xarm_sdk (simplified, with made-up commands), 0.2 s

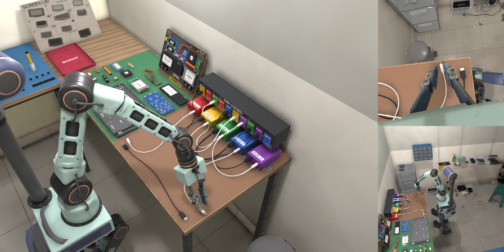R 391 -252 59, 5 -34 -94, -99 -15 0, 21. Base. Camera -32 -771 1082, 42 59 -69, 80 -59 -1
arm.set_servo_cartesian([391.4, -251.5, 59.1, -179.8, -19.9, -81.5])
arm.set_gripper_position(132)
base.move(0.0, 0.0, 0.0)

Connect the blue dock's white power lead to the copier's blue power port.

arm.set_servo_cartesian([391.4, -251.5, 49.1, -179.7, -19.9, -81.6])
